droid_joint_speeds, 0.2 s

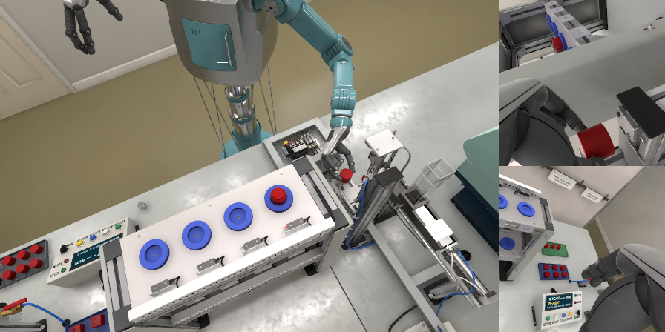R joints 134 -1 -86 49 -88 97 -130, 490 2 758, 0 0 -100, 100 0 0, 96, tips 15 -12 123, 21 106 124, 4 106 125. L joints -16 42 30 104 47 -35 -74, 437 594 326, 55 69 -47, -79 62 0, 18, tips 15 -24 124, 15 -69 125, 6 -45 63. Torso joints 499. Camera 896 580 1131, -42 -29 -86, -37 92 -13

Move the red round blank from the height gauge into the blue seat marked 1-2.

[0.00, 0.00, 0.00, -0.01, 0.00, 0.00, 0.00, 0.00, 0.000, 0.000, 0.000, 0.000, 0.000, 0.000, 0.000, 0.000, 0.000, -0.22, -0.41, 0.22, 0.93, -0.53, -0.53, 0.42, 0.97, 0.000, 0.000, 0.000, 0.000, 0.000, 0.000, 0.000, 0.000, 0.000, 0.001]
